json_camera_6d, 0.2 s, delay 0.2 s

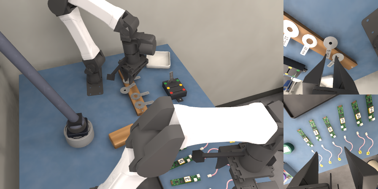R 216 226 644, -1 68 73, -13 -72 68, 75. L -57 -57 1020, 9 59 80, -72 -51 46, 25. Camera 740, 0 -70 -71
{"right": {"position": [0.216, 0.226, 0.644], "rotation": [-0.991, 0.087, -0.098, -0.131, -0.724, 0.677], "gripper": 0.075}, "left": {"position": [-0.057, -0.057, 1.020], "rotation": [-0.682, 0.623, -0.382, -0.725, -0.510, 0.463], "gripper": 0.025}}

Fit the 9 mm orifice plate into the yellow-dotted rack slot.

{"right": {"position": [0.216, 0.226, 0.644], "rotation": [-0.991, 0.087, -0.098, -0.131, -0.724, 0.677], "gripper": 0.075}, "left": {"position": [-0.053, -0.046, 1.034], "rotation": [-0.684, 0.623, -0.379, -0.723, -0.510, 0.466], "gripper": 0.026}}
